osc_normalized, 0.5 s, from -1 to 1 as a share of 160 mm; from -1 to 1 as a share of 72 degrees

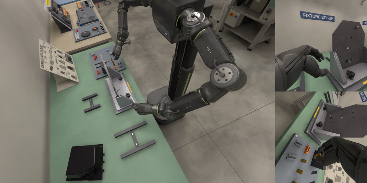R 440 -204 992, 47 -28 -83, 42 91 -7, 3, tips 12 30 104, 20 47 106, 5 44 103, -8 35 47, -18 35 43. L 447 314 1032, 30 -73 -61, -89 2 -46, 30, tips 12 -18 104, 20 -61 106, 5 -61 106, -8 -34 55, -18 -33 50. Base. Camera 518 687 1701, -13 -56 -82, -92 37 -11

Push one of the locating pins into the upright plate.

[-0.091, 0.426, 0.055, -0.153, -0.165, 0.167, 1.00, 0.000, 0.000, 0.000, 0.000, 0.000, 0.000, 0.000, 0.006, 0.006, 0.000, 0.000, 0.000, 0.000, 0.000, 0.000, 0.000, 0.000, 0.000, 0.000, 0.000, 0.000, 0.25, 0.000, 0.000, 0.000, 0.000, 0.000, 0.000, 0.000, 0.000, 0.000, 0.000, 0.000, 0.000, 0.000, 0.000, 0.000, 0.000, 0.000, 0.000]
